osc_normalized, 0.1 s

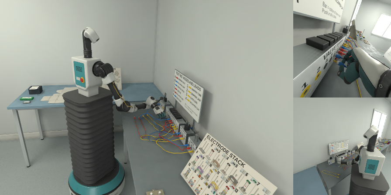R 379 -535 42, 12 -51 -85, -57 -74 36, 0, tips 19 37 106, 19 58 108, 7 45 62, -10 43 56, -22 42 51. Base. Camera -939 -1302 846, 75 56 -37, 61 -79 4

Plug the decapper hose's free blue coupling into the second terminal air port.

[0.014, -0.010, 0.000, 0.006, -0.004, -0.005, 1.00, 0.000, 0.000, 0.000, 0.000, 0.000, 0.000, 0.000, 0.000, 0.000, 0.000, 0.000, 0.000, 0.000, 0.000, 0.000, 0.000, 0.000, 0.000]
